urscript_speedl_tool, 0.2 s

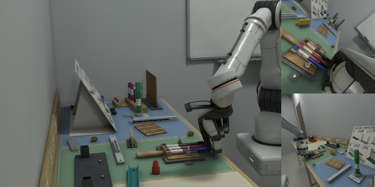R 228 473 1223, 12 99 2, -14 0 99, 12, tips 24 43 155, 25 91 156, 9 62 105, -14 57 94, -30 56 84. Base. Camera 483, -1 21 98, 100 3 0

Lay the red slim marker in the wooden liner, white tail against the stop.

speedl(in_tool([-0.026, 0.003, -0.065, 0.00, 0.00, 0.00]), a=5)
rq_move(214)
set_thumb([0.001, -0.040, 0.000])
set_index([-0.005, 0.047, 0.006])
set_middle([0.000, 0.000, 0.000])
set_ring([0.000, 0.000, 0.000])
set_little([0.000, 0.000, 0.000])
set_base([0.000, 0.000, 0.00])
